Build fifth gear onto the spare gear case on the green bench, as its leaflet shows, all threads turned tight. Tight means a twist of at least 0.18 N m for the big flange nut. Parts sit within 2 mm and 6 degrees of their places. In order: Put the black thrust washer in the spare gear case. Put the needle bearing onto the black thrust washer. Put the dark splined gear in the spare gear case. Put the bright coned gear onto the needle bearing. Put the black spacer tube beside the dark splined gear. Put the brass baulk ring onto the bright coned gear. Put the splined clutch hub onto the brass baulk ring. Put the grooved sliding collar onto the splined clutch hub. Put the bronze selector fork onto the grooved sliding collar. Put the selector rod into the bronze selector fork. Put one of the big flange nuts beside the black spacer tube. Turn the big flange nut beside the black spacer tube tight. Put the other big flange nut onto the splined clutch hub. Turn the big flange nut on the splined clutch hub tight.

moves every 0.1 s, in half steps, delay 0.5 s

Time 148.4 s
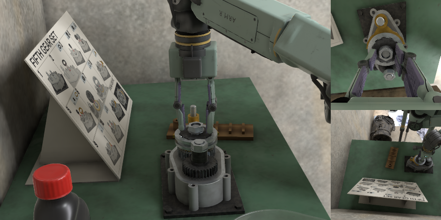C523 R510598468500600500600500500039e565558400

R500500500500386500500e503498500
R500500500500384500500e500502500
R500500500500384500500e498502499
R500500500500384500500e498502499
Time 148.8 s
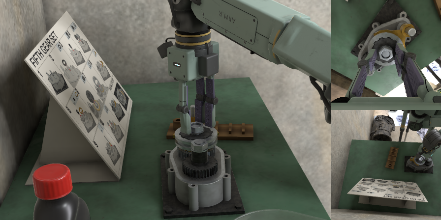C523 R510598468500600500564500577039e564559399

R500500500500386500500e500500500
R500500500500386500500e500500500
R500498500500384500500e500500500
R500500500500394500479e503496500
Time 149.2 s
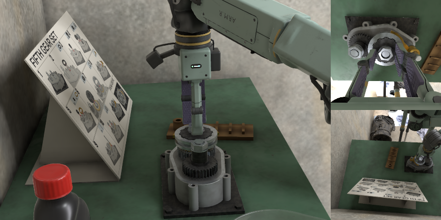C523 R510598468500600500482500598039e565558400

R500502500500434500500e503498500
hold
R500502500
hold
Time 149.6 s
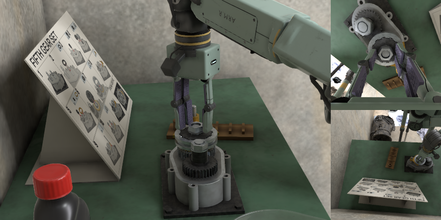C523 R510598468500600500413500549039e565558399

hold
R500500500500548500500
R500500500500596500500e472538492
R500500500500614500500e485520495
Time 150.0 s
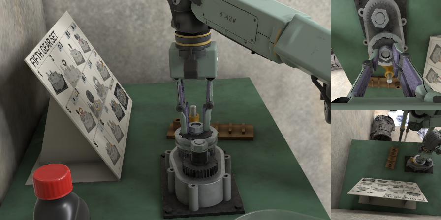C523 R510599468500600500401500511027e565558399

R500500500500614500500e497502500
R500500500500612500500e497504500
R500500500500616500490e497504500
R500500500500616500500e500500500
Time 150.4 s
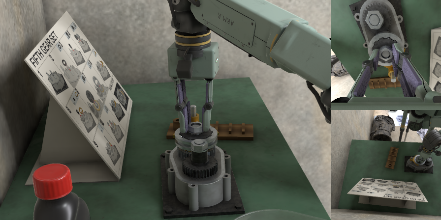C523 R510599468500600500407500536026e563560399

R500500500500614500500e504494501
R500500500500616500500e504494501
R500500500500614500500e496506499
R500500500500616500500e494506500
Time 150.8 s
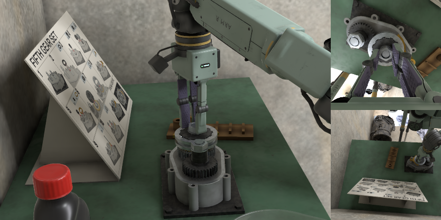C523 R510599468500600500467500595026e561563398

R500500500500616500500e499500502
R500500500500616500500e504494501
R500498500500616500500e506490502
R500498500500616500500e496502502
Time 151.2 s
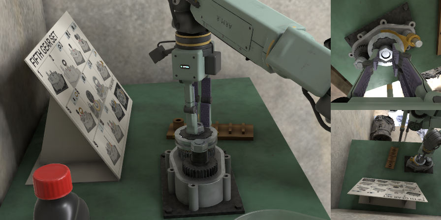C523 R510599468500600500551500586026e562563398

R500498500500614500500e493508499
R500498500500612500500e497498503
R500498500500614500500e503492503
R500498500500614500500e502492504
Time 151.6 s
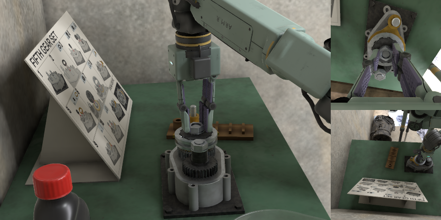C523 R510599468500600500599500516026e561563398

R500498500500614500500e496502502
R500498500500614500500e494504500
R500498500500616500500e496500502
R500498500500618500500e492508501
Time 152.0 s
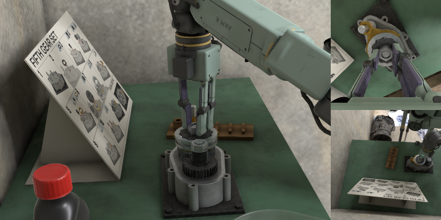C523 R510599468500600500576500435026e561564398

R500498500500610500500e487516500
R500498500500566500500
hold
hold
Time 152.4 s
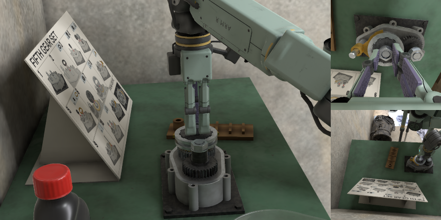C523 R510599468500600500500500400026e561564398

hold
hold
hold
R500496500
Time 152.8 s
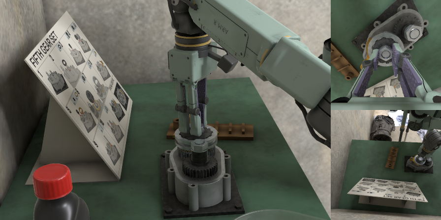C523 R510599468500600500440501420026e559567398

hold
hold
R502496501500500500513
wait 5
R500500500500474500500e514480502
